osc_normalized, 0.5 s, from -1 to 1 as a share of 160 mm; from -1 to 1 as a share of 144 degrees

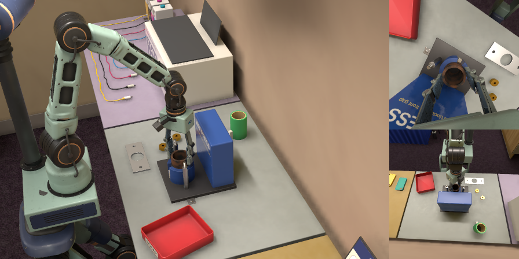R 394 27 105, 0 -1 -100, -70 71 0, 62. Base. Camera 110 -1371 1279, 19 78 -60, 96 -27 -5

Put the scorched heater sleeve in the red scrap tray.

[-0.001, 0.000, 0.120, -0.001, 0.000, 0.000, 0.24, 0.000, 0.000, 0.000]
